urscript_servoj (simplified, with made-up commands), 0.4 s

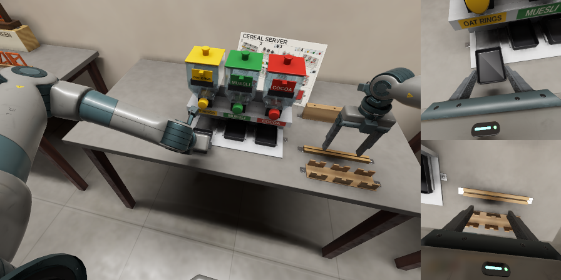R joints 92 43 -106 84 -88 75 41, 678 -317 82, 0 0 -100, 0 -100 0, 100. L joints 81 42 -110 125 -150 75 -81, 610 189 44, 60 0 -80, 1 -100 0, 83. Torso joints 650. Base. Camera 133 19 633, 64 16 -75, 24 -97 0
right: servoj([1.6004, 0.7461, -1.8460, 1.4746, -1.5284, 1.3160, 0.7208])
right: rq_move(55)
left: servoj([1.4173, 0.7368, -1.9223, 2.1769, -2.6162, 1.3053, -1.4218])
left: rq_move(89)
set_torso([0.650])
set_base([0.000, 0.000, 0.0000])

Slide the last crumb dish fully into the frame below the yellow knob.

left: servoj([1.4043, 0.7270, -1.9286, 2.1323, -2.6350, 1.2716, -1.4398])
left: rq_move(109)
set_base([0.000, 0.000, 0.0002])
